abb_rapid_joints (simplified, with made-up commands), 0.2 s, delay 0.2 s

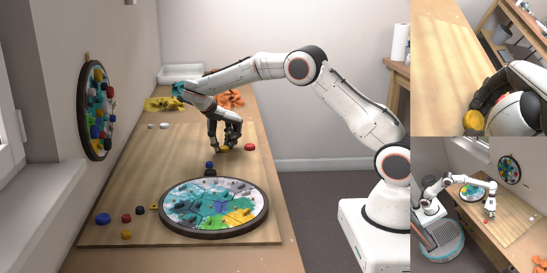R joints 34 45 68 -67 96 87, 529 -485 34, -2 -3 -100, -74 -67 3, 34, tips 21 37 176, 33 91 178, 9 92 177, -14 57 90, -30 56 82. Torso joints 406. Base. Camera 529 1019 679, 4 -93 -37, -100 -3 -4
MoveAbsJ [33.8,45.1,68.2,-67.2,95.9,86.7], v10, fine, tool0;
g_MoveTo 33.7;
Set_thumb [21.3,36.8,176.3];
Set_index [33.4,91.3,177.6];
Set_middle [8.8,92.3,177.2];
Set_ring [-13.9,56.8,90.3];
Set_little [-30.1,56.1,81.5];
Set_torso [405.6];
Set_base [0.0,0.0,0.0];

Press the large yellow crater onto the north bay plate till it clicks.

MoveAbsJ [33.8,45.0,68.1,-67.6,96.4,86.3], v10, fine, tool0;
g_MoveTo 18.0;
Set_thumb [23.2,54.2,172.3];
Set_index [32.5,84.6,175.8];
Set_middle [8.8,84.5,175.3];
Set_ring [-13.8,57.9,83.9];
Set_little [-29.4,57.7,76.4];
Set_base [0.0,-0.1,0.0];
